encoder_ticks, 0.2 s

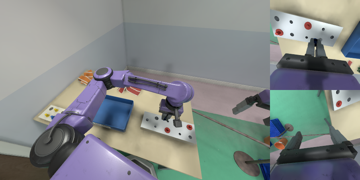R joints 152 47 33 97 -22 -101 59, 498 -312 1040, 0 0 -100, 0 100 0, 94. L joints 91 21 97 110 -46 -120 142, 388 -5 929, -1 1 -100, -22 98 1, 11. Torso joints 677. Base. Head 28 48. Camera 120 37 1391, 59 31 -74, 47 -88 0
3780,2577,2426,3149,1801,901,2716,94,3078,2291,3150,3294,1523,687,3660,11,677,0,0,2048,2367,2595

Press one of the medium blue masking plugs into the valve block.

3781,2578,2426,3149,1801,900,2717,94,3075,2165,3146,3187,1500,696,3672,0,677,0,0,2048,2367,2595
